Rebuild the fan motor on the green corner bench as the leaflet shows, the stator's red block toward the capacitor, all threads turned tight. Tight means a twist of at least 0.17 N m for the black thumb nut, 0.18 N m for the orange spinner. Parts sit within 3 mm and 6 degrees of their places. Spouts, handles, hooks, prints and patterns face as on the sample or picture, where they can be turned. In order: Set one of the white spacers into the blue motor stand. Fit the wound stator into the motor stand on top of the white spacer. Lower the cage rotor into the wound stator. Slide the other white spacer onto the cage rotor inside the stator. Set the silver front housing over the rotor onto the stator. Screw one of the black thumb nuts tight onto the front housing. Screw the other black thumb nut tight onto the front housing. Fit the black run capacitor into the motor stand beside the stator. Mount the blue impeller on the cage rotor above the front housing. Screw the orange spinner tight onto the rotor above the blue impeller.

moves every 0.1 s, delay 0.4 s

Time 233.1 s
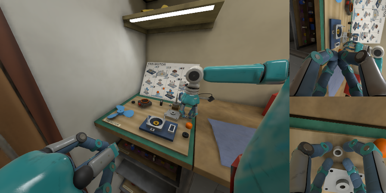C524 R554576357500600500409500459028t500479623i520500623m500521623r480500623e612510314 L482539277522547586446433551003t500508622i507500622m500492623r493500622e430550184 E456524

Rt500505500i496500500r504500500
Rt500506500i495500500m500495500r505500500
Rt500505500i495500500m500495500r505500500
Rt500505500i495500500m500495500r505500500
Rt500501500i495500500m500499500r505500500
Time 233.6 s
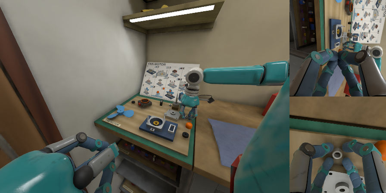C524 R554577357500600500409500459023t500483623i518500623m500519623r482500623e612511314 L482539277522547586446433551003t500508622i507500622m500492623r493500622e430550184 E456524

Rt500502499i499500500m500498499r501500500
Rt500505497i495500497m500492496r506500497
Rt500507497i493500496m500491496r508500496
R500498500t500506497r508500496
R498488499500501500500
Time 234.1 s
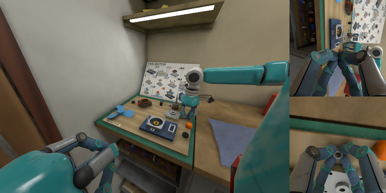C524 R554577357500600501409500459014t500488624i513500623m500515624r486500624e612511314 L482539277522547586446433551003t500508622i507500622m500492623r493500622e430550184 E456524

R496476498500503500500
R492462496500506500500
R487452495500510500500e499488508
R482447493500512501500
R479447492500513501500
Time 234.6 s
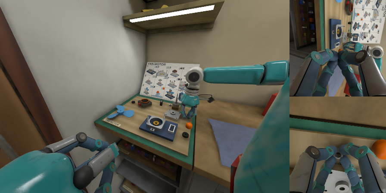C524 R554575357500600501409500459012t500489623i512500623m500514623r487500623e612510314 L482539277522547586446433551003t500508622i507500622m500492623r493500622e430550184 E456524

R475450490500513500500e489475522
R470455488500513500500e486465526
R463464485500513500500e478471527
R457475482500513501500e469481527
R455496481500513501500e466500523
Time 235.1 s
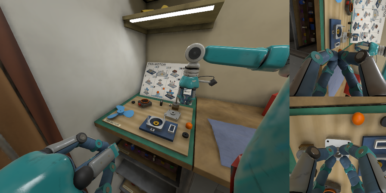C524 R546551354500600501403500476012t500489623i512500623m500514623r487500623e611503319 L482539277522547586446433551003t500508622i507500622m500492623r493500622e430550184 E456524

R457516483500513501500e464522516
R465534486499513501500e468534507
R475545490499514501500
R484550493500513500500
R489549494501512500500
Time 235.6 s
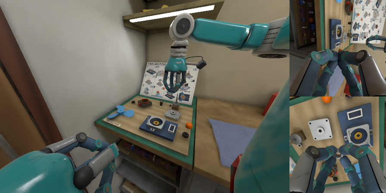C524 R526536346500600501400500500012t500489623i512500623m500514623r487500623e598492333 L482539277522547586446433551003t500508622i507500622m500492623r493500622e430550184 E456524

R493540496501509501500
R497528498500506501500
R499514499500503500500
hold
hold
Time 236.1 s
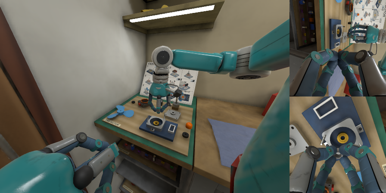C524 R513559340501600500403501523012t500489623i512500623m500514623r487500623e585509333 L482539277522547586446433551003t500508622i507500622m500492623r493500622e430550184 E456524

hold
hold
R500502498
R500506497
R500507497
